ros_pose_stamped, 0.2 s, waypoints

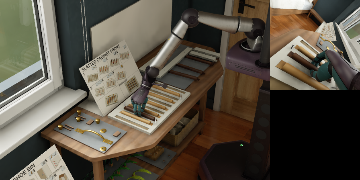R 471 484 31, 6 4 -100, 1 100 4, 16, tips 16 31 124, 24 62 126, 6 62 125, -10 43 56, -22 42 50. Base. Camera -543 1997 1382, 48 -69 -55, -83 -56 -1
pose: {position: {x: 0.4712, y: 0.4836, z: 0.0315}, orientation: {x: 0.007, y: 0.999, z: 0.018, w: 0.031}}
gripper: {position: 0.0159}
thumb: {thumb_x: 0.0156, thumb_y: 0.0310, thumb_z: 0.1239}
index: {index_x: 0.0242, index_y: 0.0617, index_z: 0.1256}
middle: {middle_x: 0.0064, middle_y: 0.0621, middle_z: 0.1250}
ring: {ring_x: -0.0103, ring_y: 0.0432, ring_z: 0.0558}
little: {little_x: -0.0220, little_y: 0.0417, little_z: 0.0504}
base: {forward: 0.0000, left: 0.0000, turn_left: 0.000}

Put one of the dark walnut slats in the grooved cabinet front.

pose: {position: {x: 0.4714, y: 0.4837, z: 0.0316}, orientation: {x: 0.007, y: 0.999, z: 0.018, w: 0.032}}
gripper: {position: 0.0013}
thumb: {thumb_x: 0.0166, thumb_y: 0.0310, thumb_z: 0.1239}
index: {index_x: 0.0242, index_y: 0.0607, index_z: 0.1256}
middle: {middle_x: 0.0064, middle_y: 0.0611, middle_z: 0.1249}
ring: {ring_x: -0.0107, ring_y: 0.0427, ring_z: 0.0556}
little: {little_x: -0.0212, little_y: 0.0410, little_z: 0.0511}
base: {forward: 0.0001, left: 0.0000, turn_left: 0.000}
